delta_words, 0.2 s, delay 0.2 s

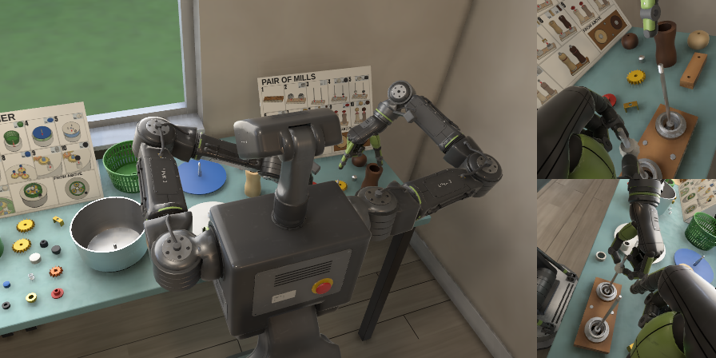R 317 861 1027, 5 97 -25, -98 1 -18, 72, tips 15 -12 123, 16 106 124, 6 44 74, -10 40 66, -21 39 59. L 173 951 972, 35 93 -12, -33 0 -94, 8, tips 17 -29 107, 18 -60 109, 6 -44 67, -10 -42 59, -21 -40 53. Base. Camera 1079, 4 67 74, 100 -6 0

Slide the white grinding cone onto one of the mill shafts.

R right 0 tipaway 0 open 1t500500500i499500500m500500500r500500499l500500500 L left 1 down 74 near 4 tipaway 0 close 4t499498498i501505498m500500500r500500500l500499499 B500500500
